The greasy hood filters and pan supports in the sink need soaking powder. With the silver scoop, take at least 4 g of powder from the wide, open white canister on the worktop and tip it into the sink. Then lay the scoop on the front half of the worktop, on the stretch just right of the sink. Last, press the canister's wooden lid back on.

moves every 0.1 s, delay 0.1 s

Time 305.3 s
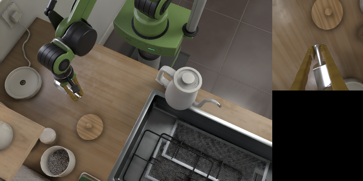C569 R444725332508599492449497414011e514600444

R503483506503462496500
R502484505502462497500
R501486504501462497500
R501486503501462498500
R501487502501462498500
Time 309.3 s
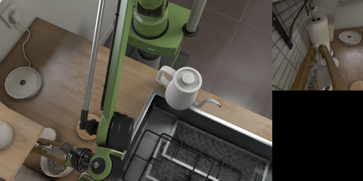C569 R422696273408530524525501597012e509619387

R488523489501487514500
R491526495500487512500
R493525496500488510500
R495523496500492506500
R498519499500495503500
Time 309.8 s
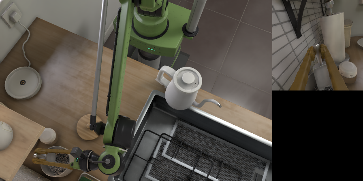C569 R418709270401513506506502600012e507624381

R502514500500497500500
R505509501500499498500
R508504501500500496500
R509502501500500495500
R509501501500500494500
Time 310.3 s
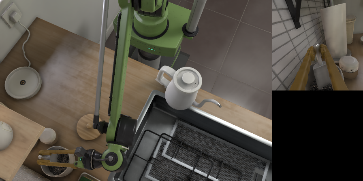C569 R420714269401516504504502600011e508624380

R508501501500500493500
R506501501501500492500
R503501501501500490500
R500499501500500489500
R498496501500500490500
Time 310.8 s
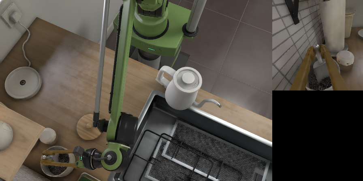C569 R422715269405531504504501600011e508621385

R498491502500501492500
R499485502500503495500
R500478503500505498500
R500475505500508500500
R499474506500510499500
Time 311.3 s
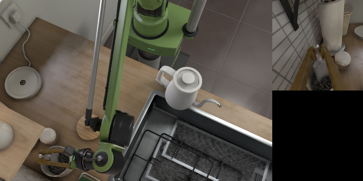C569 R422707271408539511512500599011e508619389

R497475506500510498500
R494478507500509495500
R493483507499508492500
R494488505498506493500
R496492504499504496500
